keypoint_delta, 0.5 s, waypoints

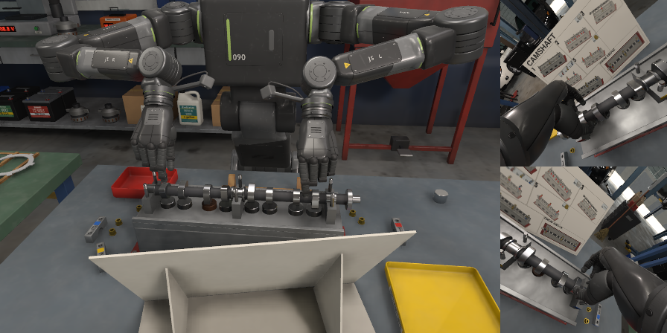R -187 391 659, 1 100 0, -9 0 -100, 20, tips 15 21 124, 16 70 125, 6 44 73, -10 40 65, -21 39 58. L 105 412 628, 0 100 0, 12 0 99, 24, tips 15 -19 124, 15 -73 125, 6 -44 74, -10 -40 66, -22 -39 59. Base. Camera 582, -1 50 86, 100 2 0

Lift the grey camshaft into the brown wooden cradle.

R509553504501499505497499496t500498500i500504500m500500502r500500501l500500501 L500531501500500503499500494t500500500i500498500m500500500r500500500l500500500 B500500500
